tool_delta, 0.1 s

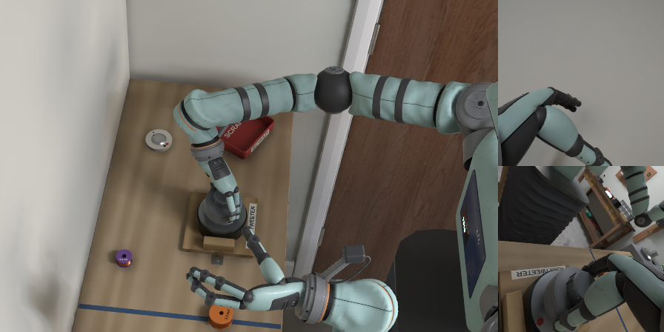R 54 1336 971, 0 100 0, 51 0 -86, 71, tips 13 -2 105, 18 83 106, 3 79 106. L 37 895 568, -72 -14 68, 67 8 74, 81, tips 13 10 103, 18 -89 104, 3 -89 105. Base. Camera 1423, 6 78 62, 100 -8 0

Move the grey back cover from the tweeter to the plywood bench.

R500500490500500500485t501517502i499491501m500492500 L500500500 B500500500
